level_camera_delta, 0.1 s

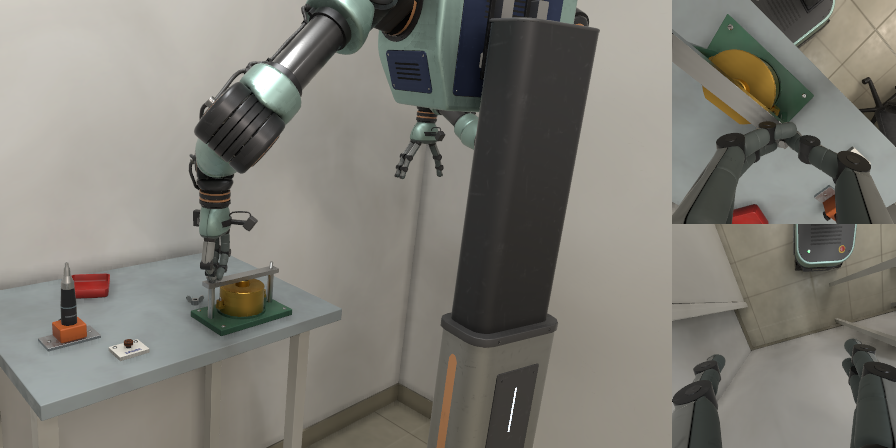R 270 277 1687, 0 100 0, -86 0 -51, 126, tips 0 -75 146, 12 74 147, -12 74 147. L -213 421 1104, 1 100 4, -13 4 -99, 0, tips 0 10 140, 12 4 137, -12 -14 145. Base. Camera 1380, 2 26 97, 100 -8 0

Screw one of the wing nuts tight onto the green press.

R500500500500500500500 L498499498500553500500t500489496i500499502m500518493 B500500500
